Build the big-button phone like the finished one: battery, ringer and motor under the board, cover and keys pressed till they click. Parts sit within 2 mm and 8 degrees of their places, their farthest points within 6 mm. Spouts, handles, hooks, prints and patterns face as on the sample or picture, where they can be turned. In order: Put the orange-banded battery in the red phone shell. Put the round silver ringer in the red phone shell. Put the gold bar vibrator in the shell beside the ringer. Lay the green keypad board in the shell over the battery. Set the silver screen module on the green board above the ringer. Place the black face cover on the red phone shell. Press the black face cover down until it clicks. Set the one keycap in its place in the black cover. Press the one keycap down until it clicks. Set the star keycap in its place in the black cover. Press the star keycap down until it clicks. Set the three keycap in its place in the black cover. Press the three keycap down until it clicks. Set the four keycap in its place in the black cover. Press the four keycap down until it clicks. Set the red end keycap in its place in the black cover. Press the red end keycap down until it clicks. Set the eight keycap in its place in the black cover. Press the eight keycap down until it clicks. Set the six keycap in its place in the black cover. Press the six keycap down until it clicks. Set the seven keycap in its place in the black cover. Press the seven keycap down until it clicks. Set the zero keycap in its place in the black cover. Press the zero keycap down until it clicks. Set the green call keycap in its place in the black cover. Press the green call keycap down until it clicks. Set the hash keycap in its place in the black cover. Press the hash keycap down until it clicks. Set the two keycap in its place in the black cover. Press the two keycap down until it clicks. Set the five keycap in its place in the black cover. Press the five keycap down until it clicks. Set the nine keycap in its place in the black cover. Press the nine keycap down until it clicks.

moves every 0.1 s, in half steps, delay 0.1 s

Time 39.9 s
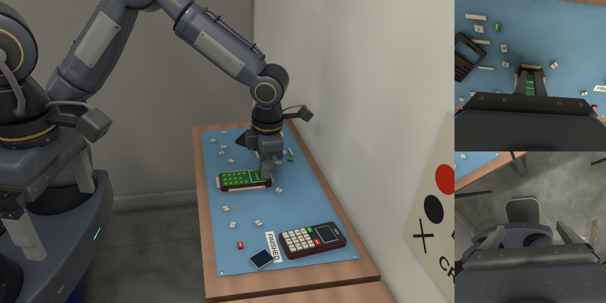C535 R441578333500600500483500402110e374506294 L516626415499600503512503401014e455523433

hold
L500502498496500498500
L498504500492500495510
L498502500492500495505
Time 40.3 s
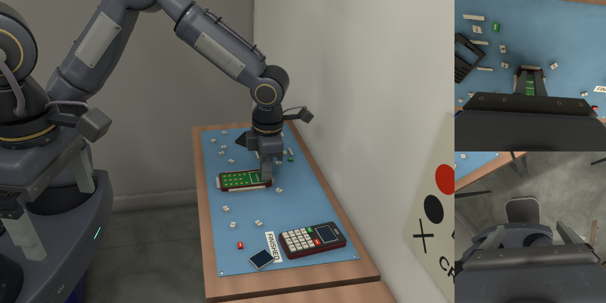C535 R441578333500600500483500402110e374506294 L516627415499600502512502401014e455523433

hold
hold
hold
hold
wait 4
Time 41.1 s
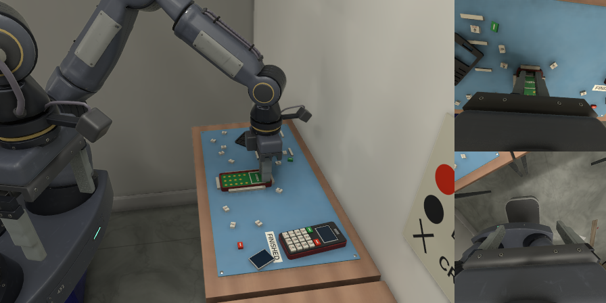C535 R441578333500600500483500402110e374506294 L516627415501600500512499401019e455523435

L498502502
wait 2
L498482500
L498466498500502500528
L497462482500510500500
L493472461500520500500
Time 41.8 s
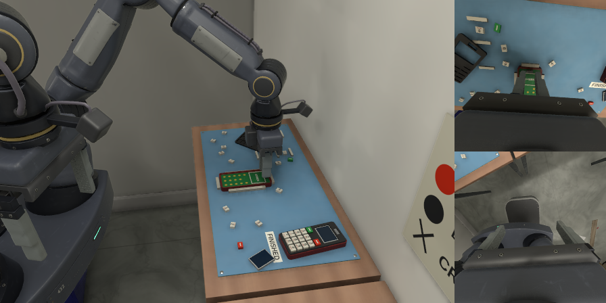C535 R441578333500600500483500402110e374506294 L516623414501600500511499401019e453522435

L489478427500538500500
L485482401500552500500
L483486380500562500500
L483490376502566500500e523516458
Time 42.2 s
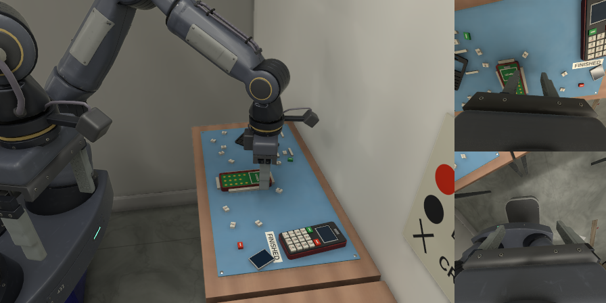C535 R441578333500600500483500402110e374506294 L514619398501600499482500402047e453521431

L483496370500568500500
L483504374500566500500
L483510378500564500500
L482516384500562500500
